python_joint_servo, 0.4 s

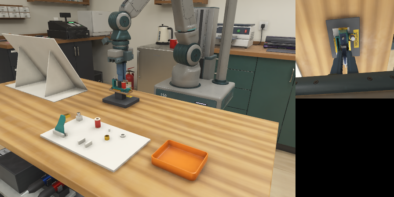R joints 23 10 1 124 0 47 -112, 413 -142 113, -1 1 -100, -100 0 1, 9. Torso joints 452. Base. Camera 1090 413 353, -79 -50 -36, -54 84 1
arm.servo_j([0.406, 0.172, 0.024, 2.161, -0.002, 0.816, -1.956])
arm.gripper.move(0.009)
torso.move(0.452)
base.move(0.000, 0.000, 0.000)

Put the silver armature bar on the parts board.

arm.servo_j([0.395, 0.153, 0.030, 2.110, -0.003, 0.887, -1.938])
arm.gripper.move(0.000)
